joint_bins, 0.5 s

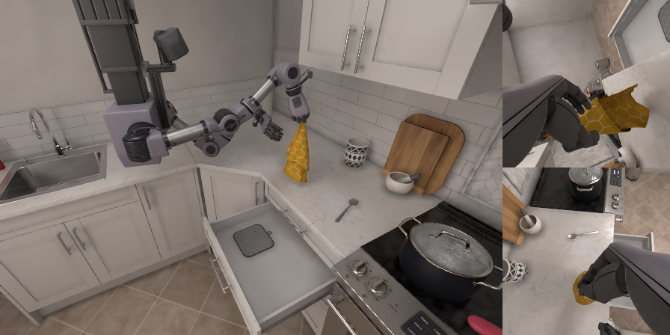R joints 89 -16 39 -9 -110 111, 727 -96 662, 37 56 -74, 7 -82 -57, 0, tips 14 42 125, 21 49 125, 5 52 126, -11 47 121, -28 48 109. L joints 43 -12 99 47 -95 -108, 648 20 526, 80 -40 -45, 45 89 0, 39, tips 15 -20 124, 23 -74 125, 5 -74 125, -13 -74 122, -34 -75 110. Torso joints 542. Base. Camera 316 -1072 1052, 14 83 -53, 98 -18 -3

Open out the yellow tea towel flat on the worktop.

140 142 109 181 129 179 0 128 128 128 128 128 128 128 128 128 128 128 128 128 128 128 128 128 128 128 128 128 103 128 128 128 128 128 128 128 128 128 128 128 128 128 128 128 128 128 128 128
